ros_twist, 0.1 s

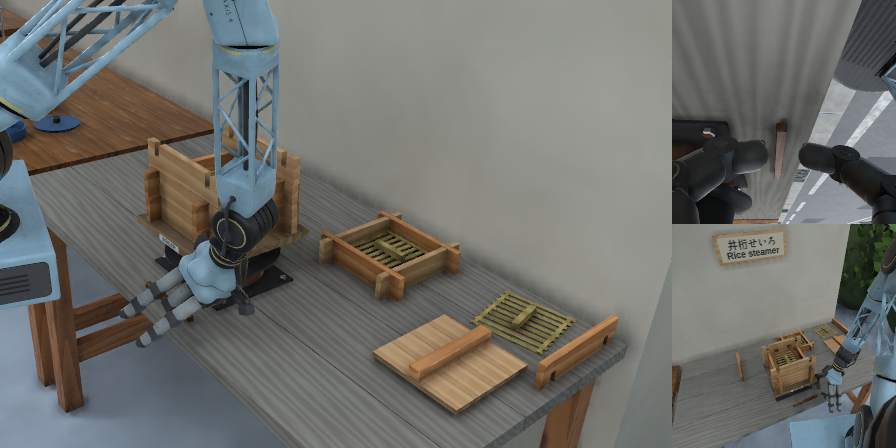R 415 32 39, -18 48 -86, -96 -29 4, 24, tips 0 -25 158, 30 124 157, 0 22 160, -30 124 157. Base. Camera 79 -1117 847, 42 78 -46, 89 -44 6

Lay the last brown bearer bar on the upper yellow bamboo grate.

twist: {linear: {x: -0.029, y: 0.066, z: -0.073}, angular: {x: 0.22, y: 0.07, z: -0.03}}
gripper: {position: 0.024}
thumb: {thumb_x: 0.000, thumb_y: 0.000, thumb_z: 0.000}
index: {index_x: 0.000, index_y: 0.000, index_z: 0.000}
middle: {middle_x: 0.000, middle_y: 0.000, middle_z: 0.000}
ring: {ring_x: 0.000, ring_y: 0.000, ring_z: 0.000}
cmd_vel: {linear: {x: 0.000, y: 0.000}, angular: {z: 0.00}}
